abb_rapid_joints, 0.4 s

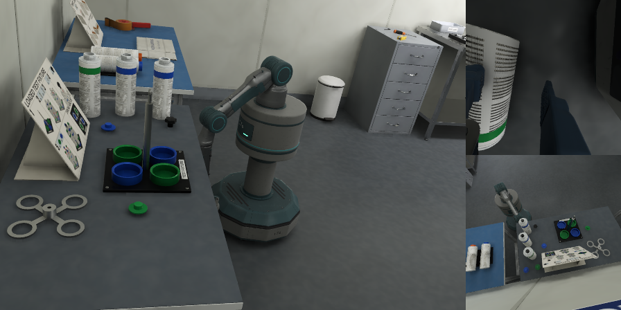R joints -5 118 65 -109 -1 53, 374 36 81, -6 1 -100, -87 48 6, 90. Torso joints 3. Base. Camera 1335 1725 1584, -48 -74 -48, -87 47 15
MoveAbsJ [-5.1,117.7,65.3,-108.7,-1.2,52.6], vmax, fine, tool0;
g_MoveTo 90.0;
Set_torso [2.6];
Set_base [0.0,0.0,0.0];

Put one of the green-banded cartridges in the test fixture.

MoveAbsJ [-5.1,116.4,69.6,-76.2,-3.1,18.3], vmax, fine, tool0;
g_MoveTo 87.7;
Set_base [0.1,0.1,0.0];
